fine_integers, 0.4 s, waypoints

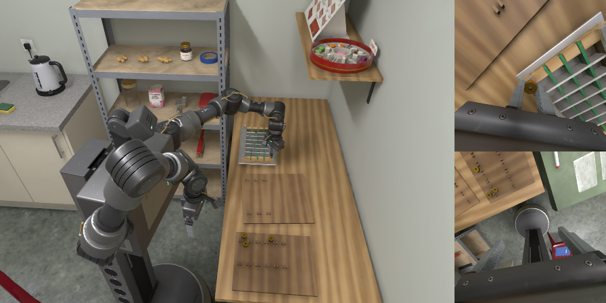R 289 -40 331, 0 0 -100, 0 -100 0, 110. L 464 661 63, 0 0 -100, -76 66 0, 24. Base. Camera 577 -700 1268, -20 73 -66, 97 25 -1
28899,-4046,33131,31410,2,-10,11000,46441,66062,6346,-13038,28565,-15,2351,0,0,0

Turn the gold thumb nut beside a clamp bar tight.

28888,-4061,33125,31413,3,-16,11000,46384,66018,6413,380,31400,-32,29,3,0,-3
